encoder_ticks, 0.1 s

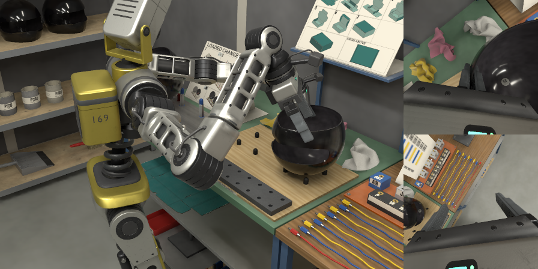R joints 159 89 -111 113 -95 115 -134, 338 -475 486, 43 -25 -87, -50 -86 0, 110. L joints 75 -2 -58 29 36 -62 0, 722 89 200, 56 4 -83, -42 -85 -32, 6. Torso joints 472. Base. Camera -184 -1278 954, 29 84 -47, 94 -33 -2
3857,3060,784,3329,965,3357,527,110,2900,2024,1386,2376,2459,1343,2043,6,472,0,0,2048

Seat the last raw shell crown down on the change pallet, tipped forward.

3858,3062,785,3330,965,3358,527,110,2921,2040,1404,2415,2474,1296,2041,0,472,0,0,2048
